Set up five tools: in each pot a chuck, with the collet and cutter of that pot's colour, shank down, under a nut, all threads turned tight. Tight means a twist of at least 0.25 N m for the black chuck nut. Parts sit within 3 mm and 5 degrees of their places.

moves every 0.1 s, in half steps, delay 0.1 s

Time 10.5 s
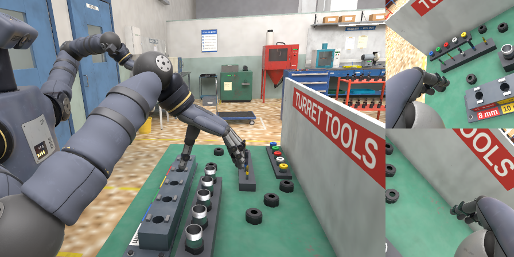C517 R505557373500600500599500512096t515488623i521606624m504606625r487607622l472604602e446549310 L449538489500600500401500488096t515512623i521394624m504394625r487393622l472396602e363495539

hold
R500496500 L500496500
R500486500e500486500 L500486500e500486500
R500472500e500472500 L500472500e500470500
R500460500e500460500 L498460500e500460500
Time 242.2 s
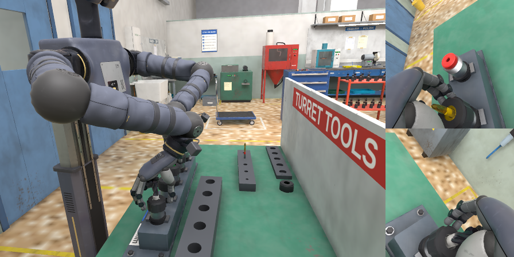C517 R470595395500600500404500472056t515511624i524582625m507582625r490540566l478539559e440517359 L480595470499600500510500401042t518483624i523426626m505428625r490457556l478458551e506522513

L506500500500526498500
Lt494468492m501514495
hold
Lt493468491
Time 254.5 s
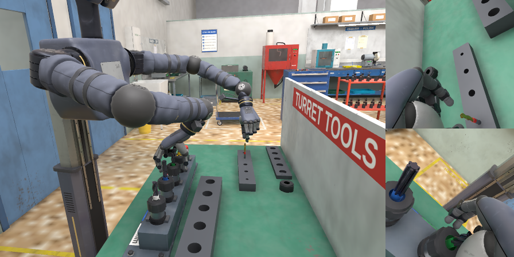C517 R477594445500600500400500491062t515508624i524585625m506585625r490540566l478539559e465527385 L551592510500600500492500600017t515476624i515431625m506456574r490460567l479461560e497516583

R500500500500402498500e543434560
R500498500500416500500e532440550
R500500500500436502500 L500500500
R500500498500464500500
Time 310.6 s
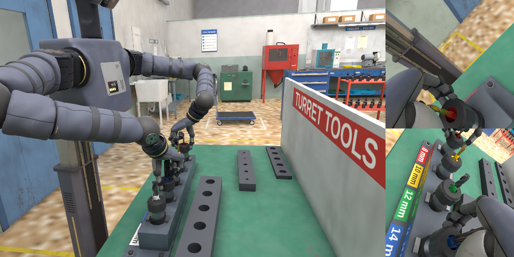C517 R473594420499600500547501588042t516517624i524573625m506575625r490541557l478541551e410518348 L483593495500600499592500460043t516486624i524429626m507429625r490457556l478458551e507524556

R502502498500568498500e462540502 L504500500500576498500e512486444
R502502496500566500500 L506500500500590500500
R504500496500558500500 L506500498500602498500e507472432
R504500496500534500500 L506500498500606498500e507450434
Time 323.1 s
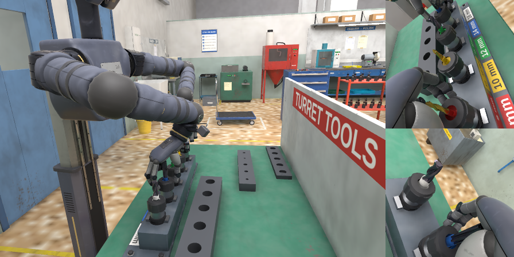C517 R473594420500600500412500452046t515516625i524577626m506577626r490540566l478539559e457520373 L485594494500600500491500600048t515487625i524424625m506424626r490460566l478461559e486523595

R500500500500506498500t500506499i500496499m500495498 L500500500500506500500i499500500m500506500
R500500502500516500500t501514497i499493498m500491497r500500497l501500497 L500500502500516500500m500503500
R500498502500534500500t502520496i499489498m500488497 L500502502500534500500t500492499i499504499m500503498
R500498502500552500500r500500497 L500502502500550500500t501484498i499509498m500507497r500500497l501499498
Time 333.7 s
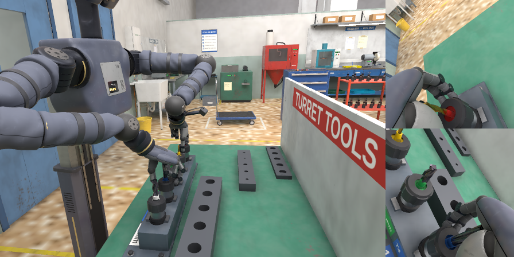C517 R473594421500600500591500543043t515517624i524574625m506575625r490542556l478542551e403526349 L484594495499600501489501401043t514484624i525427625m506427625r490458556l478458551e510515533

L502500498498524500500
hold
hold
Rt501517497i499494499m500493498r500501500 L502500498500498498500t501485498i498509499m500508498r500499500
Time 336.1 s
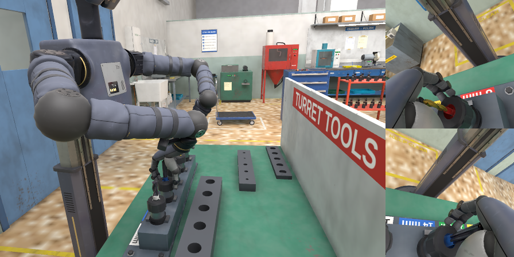C517 R473594421500600501415500553056t515511625i523582625m507582625r490541566l479540559e439526359 L484594494500600501596500529056t515489624i524418626m506418625r490459566l478461559e504520569

R500500500498398500500 L500500502500400500500
R500500500498400500500e554488542 L500500502500400500500
R500500500498416500500 L498500500498408500500
R500500498500438500500 L496498498498420500500e462506546
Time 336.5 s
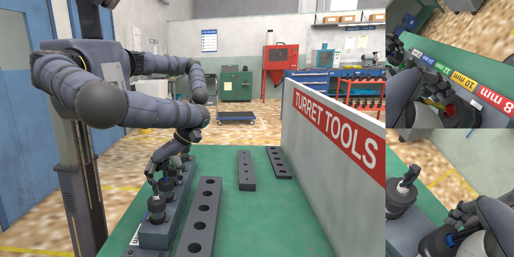C517 R474594420500600500402500481056t515511625i523582625m507582625r490541566l479540559e452523369 L485594495500600501551499586056t515489624i524418626m506418625r490459566l478461559e495518586

R498502498500454500500e518484516 L496498498498426500500e458532542
R498500498500474500500 L500498498500432500500
R500500502 L502500500500440500500
L502500500500464500500
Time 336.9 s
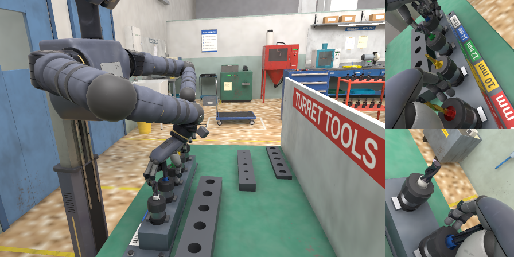C517 R473594420500600500411500455056t515511625i523582625m507582625r490541566l479540559e457521372 L484594494500600500500500600056t515489624i524418626m506418625r490459566l478461559e487523594

L502500498500486500500
hold
hold
hold
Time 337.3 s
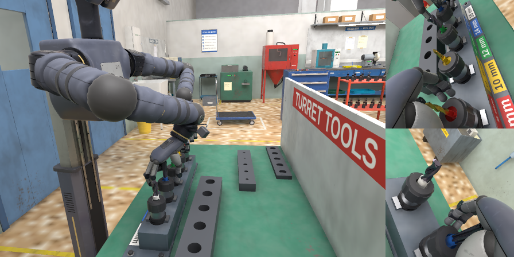C517 R474594420500600500411500455056t515511625i523582625m507582625r490541566l479540559e457521373 L485594494500600500489500599056t515489624i524418626m506418625r490459566l478461559e485525595

hold
L498500502
L496500502
hold
hold
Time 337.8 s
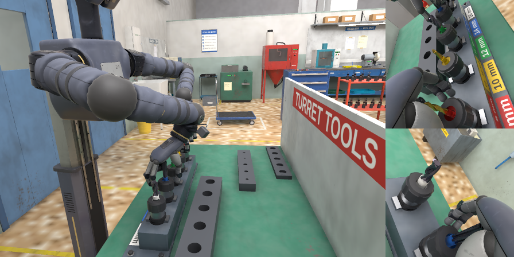C517 R474594420500600500411500455056t515511625i523582625m507582625r490541566l479540559e457521373 L484594494500600500489500599056t515489624i524418626m506418625r490459566l478461559e485525596

hold
Rt500504500i500495500m500495500 L500500500500502500500t500495500i500505500m500505500
R500500500500502498500 L500500500500504500500
Rt500505500i500495500m500495500 Lt500495500i500505500m500505500
R500500500500502500500t500504500i500495500m500495500 L500500500t500496500i500506500m500505500
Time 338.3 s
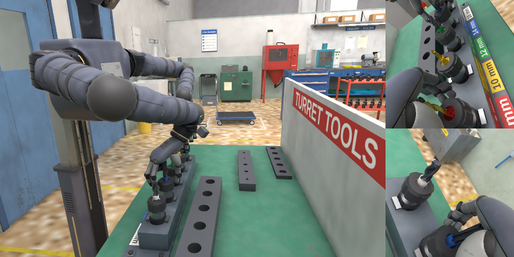C517 R474594420500600500410500456049t515514625i523578625m507578625r490541566l479540559e457521372 L484594495500600500491500600048t515485624i524422626m506422625r490459566l478461559e485525596

Rt500504500i500495500m500501500 Lt500501500m500505500
R500500500t500501500i500499500m500499500 Li500501500m500505500
R500500500500506500500t501508499i500497499m500496499r500500499l500500499 L500500500500506500500t500493499i499503499m500503499
R500500500500514500500t501516497i499493499m500492498r500500497l500500497 L500500502500514500500t501484498i499507499m500505498r500500497l501500498
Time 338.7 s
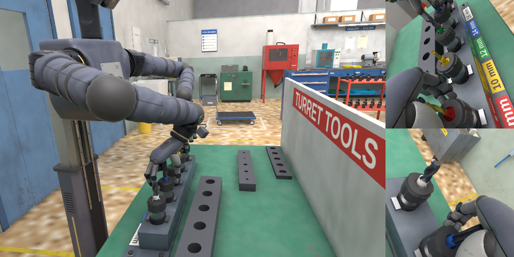C517 R473594420500600500410500457046t515516625i524577626m507578625r490541566l479540559e457521372 L484594494500600500492500600046t515486625i524424626m506426626r490459566l478461559e485525596

R500500500500534500500t502520495i499490498m499490497 L500500502500534500500t501477496i499510498m500508497
R500498502500552500500t502519496r500500497 L500500500500552500500t501480496i499510498m500509497r500500497l501500497
R500498502500566500500t502520496i499488498m499488497r500500497l501501498e474504476 L500500498500564500500t501480496i499513498m500511497r500500497
R500498502500572500500l501501498 L500500500500572500500t500480496l501500498
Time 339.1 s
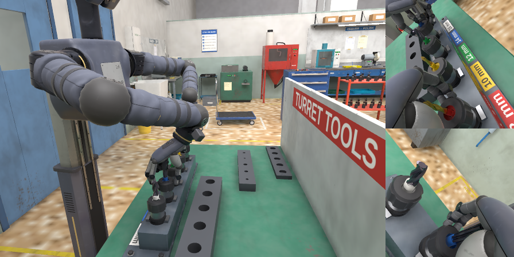C517 R473595420500600500401500485043t515518624i524576625m506577625r490540563l479540556e454522370 L484594495500600500520500598043t516483624i524425625m506425625r490459562l479460557e488521594

R500498502500578500500r500500497l500501498 L500500500500578500500i499512498r500500497l500500498
R500500502500590500500t501520496r500500497l500500498e446502458 L500500500500590500500l500500498
R500500502502598498500 L500500502500598500500
R502500502502600498500m500490498r500501497l500500498 L500500502500602500500r500499497l500499498
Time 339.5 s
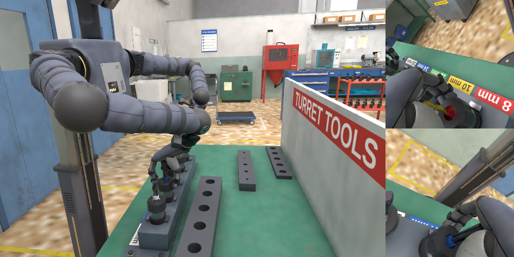C517 R473595420500600499411500546043t516518624i524575625m506576625r490540559l479541554e446523363 L484594495500600500573500568043t516483624i524425626m506426625r490460560l479460554e495521585

R502500502500602500500e422494457 L500500502500602500500
R502500502500602500500 L500500502500602500500
R502500502500602500500i498489498r499501499l500501499 L500502502500602500500r500499499l500499498e535498408
R502500502500602498500 L500500502500602498500
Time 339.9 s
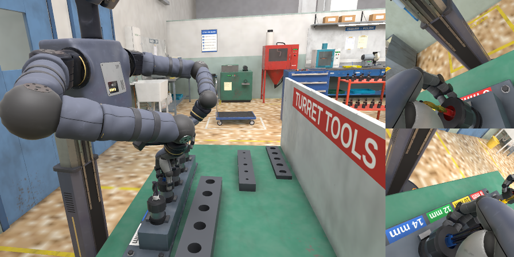C517 R473595420500600499467500594043t516518624i524575625m507576625r491541557l479541552e429522354 L484594495500600500600500500043t515483624i524426626m506426625r490459557l478459552e504523568

R504500500500598498500 L500500502500598498500
R504500500500588498500t500521495r500501499e440482485 L500502500502586500500r499499499e515496428
R504500500500580500500 L502502502502578500500
R504500500500576500500 L502500502500574500500
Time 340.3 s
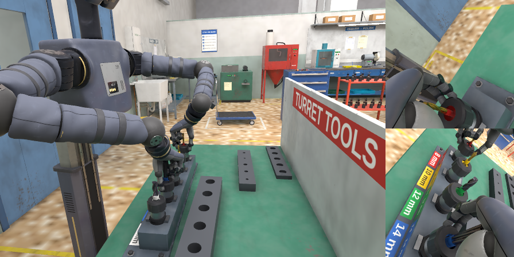C517 R473595420500600499534501594043t516518624i524575625m506576625r490542556l478542551e413520349 L484594495500600500577500437043t515483624i524426626m506426625r490458556l478459551e509522551

R502502502500572500500e460516496 L500500500500570500500e508486454
R502500502500570500500e462536500 L500502500500570500500
R502500500500568500500 L500502500500578498500
R504500498500564498500e484534506 L502500500500590498500e504466450
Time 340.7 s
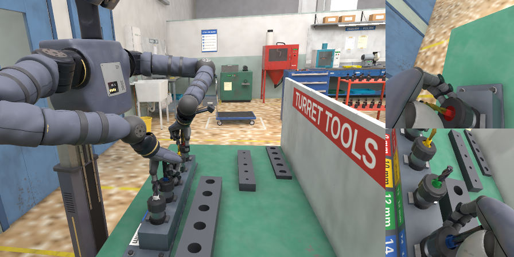C517 R473595421499600500577501564043t515517624i524574625m506575625r490543556l478542551e405523348 L484594495500600500534500406043t515483624i524426626m506426625r490457556l478459551e510519540

R506500498500546498500 L502500500500586500500e502450448
L500502500500572500500
L500500500500544500500
hold
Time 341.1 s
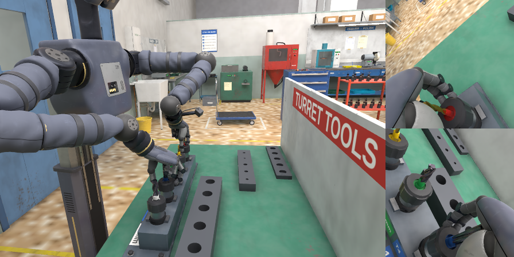C517 R473595421500600501591500542043t515517624i524574625m506575625r490543556l478542551e402528349 L484594495500600500476500403043t515483624i524426626m506426625r490457556l478459551e510512531

L500502500500502500500
hold
R500500500
hold
hold
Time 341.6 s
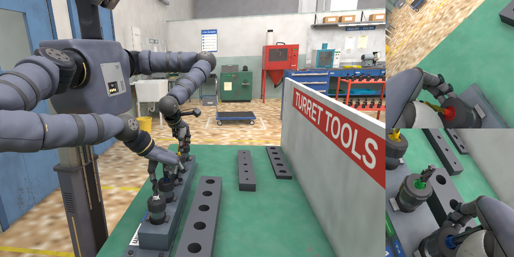C517 R473595421500600500591500542043t515517624i524574625m506575625r490543556l478542551e402528349 L484594495501600500473500404043t515483624i524426626m506426625r490457556l478459551e510512530

hold
hold
R500500500
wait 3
R502500498t500513498i499495499m500494498 Lt500487498i499507499m500506499
R504498498500498500500t500502500i500499500m500499500 L500500500500498500500t500498500i500501500m500501500
R504498498t500499500i500501500m500501500 Lt500501500i500499500m500499500
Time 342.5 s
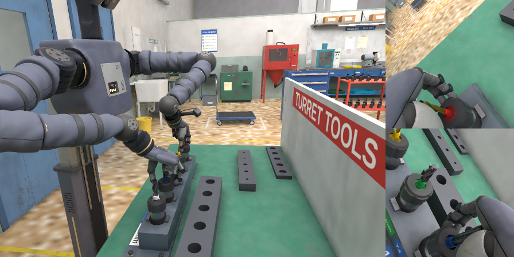C517 R473595421500600500591500542043t515517624i523574625m506575625r490543556l478542551e402528349 L484594495500600500474500404043t515483624i524426626m506426625r490457556l478459551e510512530

R504500498500498500500t500498500i500503500m500503500 L502502500500496502500t500502500i500498500m500498500
R502500498500492500500t499498500i500504500m500504500 L502502500500492500500t500503500i500497500m500497500
R502500500500482500500t499496500i500506500m500506500r500499501l500499501 L500500500500482500500t500506500i500493500m500493500r500501501l500501501
R500500500500464500500i500505500r500497503l500500503 L500498500500464500500t500504500r501503503
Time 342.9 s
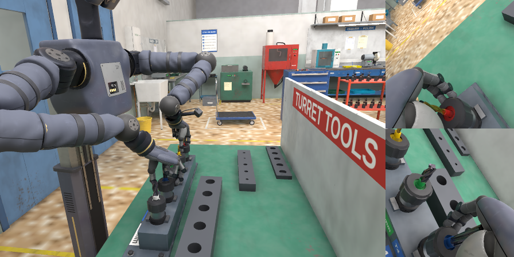C517 R474595420500600500589500545049t515513624i524577625m506578625r490543556l478542551e402527349 L484595495500600500477500403048t515486624i524423626m506423625r490457556l478459551e510512531

R498500500500448502500t500498500r500498506l500499503 L500500500500448500500t500502500i499496500r500502506l500501504
R500500500500438500500t500501500l501497504 L500500500500440500500t500499500r500501504
R500500502500432500500i500501500r500500503l501498505e528484500 L500500500500434500500r500500503l501501506
R500500502500428500500r500500502l500500503 L500500500500430500500r500500502
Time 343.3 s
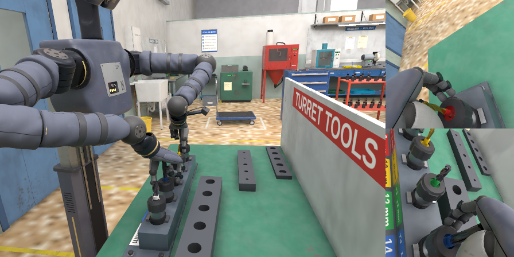C517 R474595420500600500569500573056t515510624i524582625m506582625r490540561l478540555e404524348 L484594495500600500511500401057t515490625i524417626m506417625r490460561l478460554e511515534

R500500502500422500500r500500502l500501503 L500500502500424500500r500500502l501501504e498512542
R498500502500416500500r500500502l500500502 L500500502498418500500r500500502
R498498502500408500500r500500502 L500500500498410500500m501500500r500500502e495506562
R498498502500402500500r500500502 L500500500498404502500r500500502
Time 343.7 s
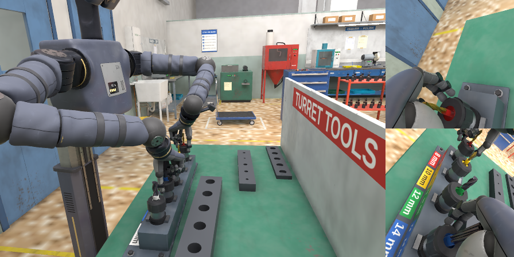C517 R474595420500600499519501598056t515511624i524582625m506582625r490540564l478540559e413524349 L484594495501600500563500422057t515489625i524417626m506417625r490460563l479461559e510518544

R500498502500400500500e584514529 L502500500500402500500r500500502
R500500502500398500500 L500500500500402500500
R500500500500398500500e586506539 L498500500498402500500e473504588
R498500500500400502500 L500500500498402500500
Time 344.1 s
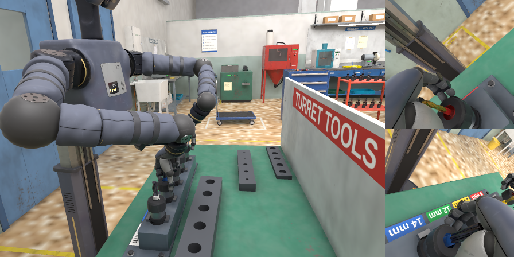C517 R474595421501600500448500585056t515511624i524582625m506582625r490540566l478539559e430527355 L484595495500600501599500484057t515489625i524417626m507417625r490460566l479461559e507519560

R498500498498400500500e578492543 L500500502500402502500e463496586
R498502498498400500500 L498500502500402500500
R500500498498400500500e564484543 L500498500500402500500
R500502500498400500500 L500498500498402500500
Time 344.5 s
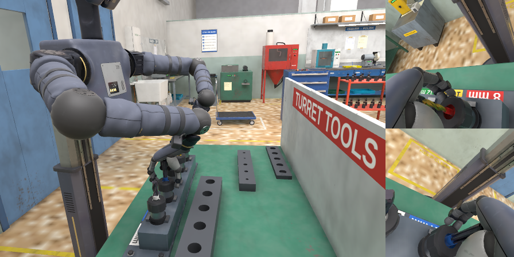C517 R473594420500600501404500528056t515511624i524582625m506582625r490540566l478539559e446526364 L484595495500600501584499554057t515489625i524417626m507417625r490460566l479461559e500519578

R500500500498418498500 L500498500498410500500
R498500500500440500500e528486522 L496498498498420500500e462504546
R500500498500458500500e524470518 L496500498500426500500e462528540
R500500498500476500500 L500500498500432500500
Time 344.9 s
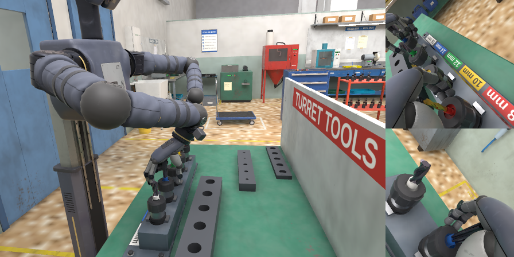C517 R473594420500600500405500468056t515511624i524582625m506582625r490540566l478539559e455524371 L484595495500600500532500595057t515489625i524417626m507417625r490460566l479461559e491518590

R500500500 L502500500500444500500
L502498500498466500500
hold
hold
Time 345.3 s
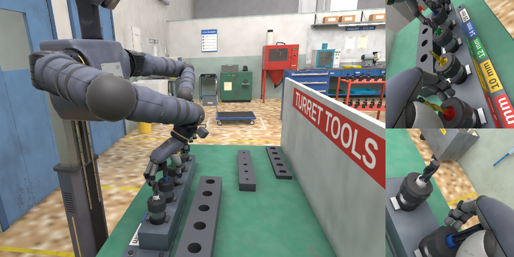C517 R473595420500600500409500458056t515511624i524582625m506582625r490540566l478539559e457521372 L484594495500600500493500600057t515489625i524417626m507417625r490460566l479461559e486524595

hold
R500500500500502500500t500505500i500495500m500495500 L498502500502502500500t500495500i500504500m500505500
L498502500502504500500
R500500500500502500500t500505500i500495500m500495500 L500500500i500504500m500505500
